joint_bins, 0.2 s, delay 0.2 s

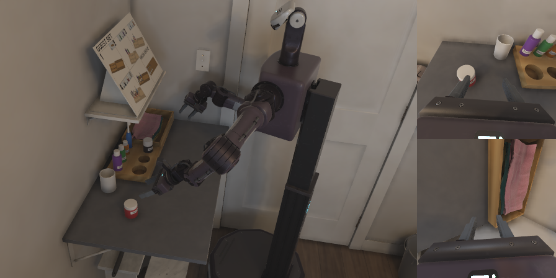R joints 2 1 -15 106 17 -75 67, 557 -147 118, 55 4 -83, 78 34 53, 45. L joints 76 90 -135 120 26 -40 -92, 429 413 98, 75 22 -62, 28 -96 1, 74. Torso joints 838. Base. Camera -232 1370 1160, 32 -75 -57, -90 -44 7

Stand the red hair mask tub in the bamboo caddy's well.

128 128 128 128 128 128 128 104 109 132 144 121 129 139 129 171 128 128 128 128
